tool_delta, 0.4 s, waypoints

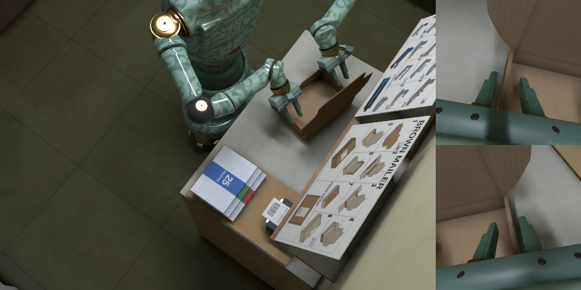R 200 1629 727, 41 77 -49, -77 1 -63, 35. L 382 1628 877, 41 77 -50, -77 0 -63, 35. Base. Camera 1725, -5 93 36, 100 5 0

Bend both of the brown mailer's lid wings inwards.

R542499452501499501500 L541501453500499500500 B500500500
